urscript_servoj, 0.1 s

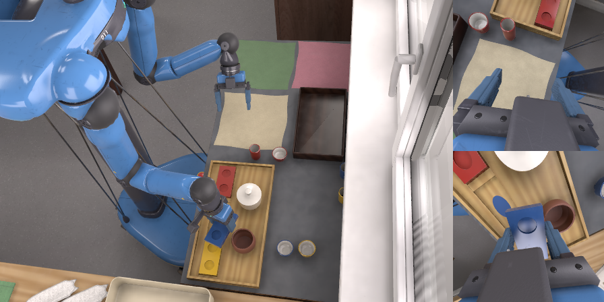R joints 20 -12 129 2 -112 -88, 345 -303 101, 9 0 -100, 93 -36 8, 58. L joints 11 -19 131 38 -110 -80, 319 131 125, 7 -57 -82, -99 -12 0, 94. Torso joints 641. Base. Camera 649 -856 1479, -20 50 -84, 98 16 -14
servoj([0.3418, -0.2101, 2.2496, 0.0329, -1.9575, -1.5357]) # right
rq_move(98) # right
servoj([0.1883, -0.3242, 2.2894, 0.6601, -1.9282, -1.3905]) # left
rq_move(0) # left
set_torso([0.641])
set_base([0.000, 0.000, 0.0000])

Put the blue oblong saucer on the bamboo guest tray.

servoj([0.2754, -0.2685, 2.2788, 0.0271, -1.9546, -1.6117]) # right
rq_move(112) # right
set_base([0.000, 0.000, 0.0001])
